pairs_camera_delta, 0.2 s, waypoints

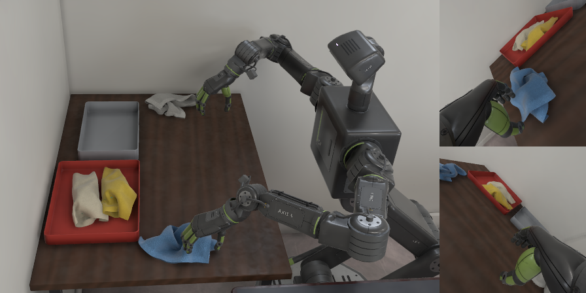R -17 -124 1910, -6 82 57, -94 13 -30, 69, tips 15 5 124, 21 89 125, 4 89 126, -13 90 121, -27 91 108. L -43 264 1520, -11 82 57, 99 12 1, 56, tips 15 -12 124, 21 -82 126, 4 -83 125, -13 -83 122, -28 -85 109. Base. Camera 1935, 6 -83 -56

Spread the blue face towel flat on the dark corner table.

R: position x=+0 y=+0 z=+0 rotation rx=-0.1 ry=+0.0 rz=-0.1 index index_x=+0 index_y=+0 index_z=+0 middle middle_x=+0 middle_y=-1 middle_z=+0 ring ring_x=+0 ring_y=+0 ring_z=+0 little little_x=+0 little_y=+0 little_z=+0 | L: position x=-2 y=+8 z=+6 grip=+1 thumb thumb_x=+0 thumb_y=+0 thumb_z=+0 index index_x=+0 index_y=+0 index_z=+0 middle middle_x=+0 middle_y=+0 middle_z=+0 ring ring_x=+0 ring_y=+0 ring_z=+0 little little_x=+0 little_y=+0 little_z=+0 | base forward=+0 left=+0 turn_left=+0.0
